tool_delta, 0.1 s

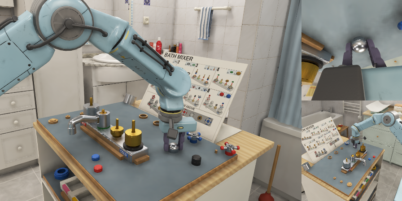R 67 345 634, 0 100 0, 98 0 21, 33. Base. Camera 1179, 1 30 95, 100 -4 0

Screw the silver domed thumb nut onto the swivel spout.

R501499498500500499467 B500500500
